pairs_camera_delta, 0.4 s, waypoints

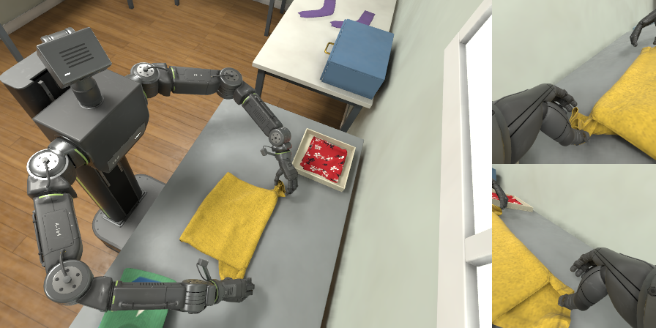R -21 376 900, 13 23 97, 99 2 -14, 45, tips 13 10 105, 18 68 106, 3 67 106, -11 69 103, -24 69 93. L 140 93 1100, -24 79 56, -64 -56 52, 47, tips 13 -10 105, 18 -71 106, 3 -69 106, -11 -69 103, -24 -70 93. Base. Camera 1797, 10 -53 -84

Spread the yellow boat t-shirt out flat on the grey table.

R: position x=-3 y=-23 z=-44 grip=+10 thumb thumb_x=+0 thumb_y=-5 thumb_z=-1 index index_x=+0 index_y=+5 index_z=+0 middle middle_x=+0 middle_y=+6 middle_z=+0 ring ring_x=+0 ring_y=+4 ring_z=-1 little little_x=+1 little_y=+7 little_z=-2 | L: position x=+4 y=-34 z=-36 grip=+8 thumb thumb_x=+0 thumb_y=+5 thumb_z=-1 index index_x=+0 index_y=-2 index_z=+0 middle middle_x=+0 middle_y=-4 middle_z=-1 ring ring_x=+0 ring_y=-4 ring_z=-1 little little_x=+2 little_y=-6 little_z=-2 | base forward=+0 left=+0 turn_left=+0.0
